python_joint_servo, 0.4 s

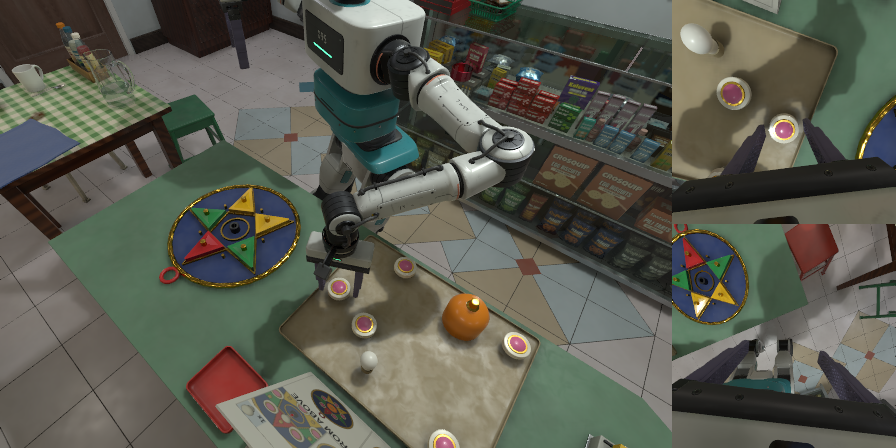R joints 121 39 -82 113 -56 104 -90, 332 -138 321, 0 0 -100, -17 -99 0, 128. L joints 71 88 -82 104 87 -79 64, 370 484 37, 0 0 -100, 74 -68 0, 69. Torso joints 355. Base. Camera 569 815 731, -32 -55 -77, -87 49 1
right.servo_j([2.119, 0.676, -1.435, 1.965, -0.976, 1.820, -1.578])
right.gripper.move(0.128)
left.servo_j([1.231, 1.530, -1.424, 1.816, 1.511, -1.386, 1.117])
left.gripper.move(0.069)
torso.move(0.355)
base.move(0.000, 0.000, 0.000)

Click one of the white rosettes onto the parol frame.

left.gripper.move(0.029)
